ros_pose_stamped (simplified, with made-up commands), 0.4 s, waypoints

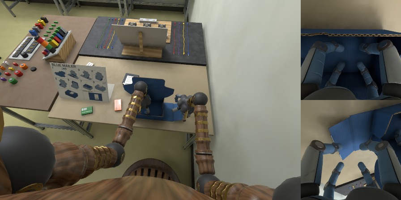R 602 -128 93, 29 23 -93, 74 56 37, 74, tips 0 -47 179, 47 0 179, 0 47 179, -47 0 179. L 580 153 19, -1 1 -100, -75 66 2, 65, tips 0 46 178, 41 1 176, 1 -39 176, -41 0 176. Base. Camera 97 10 1019, 49 8 -87, 16 -99 0
right_pose: {position: {x: 0.6024, y: -0.1283, z: 0.0932}, orientation: {x: 0.436, y: 0.880, z: 0.171, w: 0.080}}
right_gripper: {position: 0.0742}
right_thumb: {thumb_x: 0.0000, thumb_y: -0.0470, thumb_z: 0.1791}
right_index: {index_x: 0.0471, index_y: 0.0000, index_z: 0.1791}
right_middle: {middle_x: 0.0001, middle_y: 0.0468, middle_z: 0.1789}
right_ring: {ring_x: -0.0468, ring_y: 0.0000, ring_z: 0.1789}
left_pose: {position: {x: 0.5802, y: 0.1534, z: 0.0186}, orientation: {x: 0.412, y: -0.911, z: -0.010, w: 0.004}}
left_gripper: {position: 0.0650}
left_thumb: {thumb_x: 0.0000, thumb_y: 0.0460, thumb_z: 0.1776}
left_index: {index_x: 0.0408, index_y: 0.0009, index_z: 0.1764}
left_middle: {middle_x: 0.0007, middle_y: -0.0386, middle_z: 0.1759}
left_ring: {ring_x: -0.0406, ring_y: 0.0002, ring_z: 0.1765}
base: {forward: 0.0000, left: 0.0000, turn_left: 0.000}

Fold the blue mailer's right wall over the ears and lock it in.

right_pose: {position: {x: 0.5989, y: -0.1477, z: 0.0668}, orientation: {x: 0.359, y: 0.914, z: 0.163, w: 0.095}}
right_gripper: {position: 0.0744}
right_thumb: {thumb_x: 0.0000, thumb_y: -0.0470, thumb_z: 0.1793}
right_index: {index_x: 0.0470, index_y: 0.0001, index_z: 0.1792}
right_middle: {middle_x: 0.0001, middle_y: 0.0466, middle_z: 0.1786}
right_ring: {ring_x: -0.0469, ring_y: -0.0001, ring_z: 0.1785}
left_pose: {position: {x: 0.5797, y: 0.1528, z: 0.0051}, orientation: {x: 0.412, y: -0.911, z: 0.000, w: 0.001}}
left_gripper: {position: 0.0716}
left_thumb: {thumb_x: 0.0000, thumb_y: 0.0459, thumb_z: 0.1791}
left_index: {index_x: 0.0449, index_y: -0.0001, index_z: 0.1784}
left_middle: {middle_x: 0.0003, middle_y: -0.0450, middle_z: 0.1789}
left_ring: {ring_x: -0.0460, ring_y: -0.0002, ring_z: 0.1785}
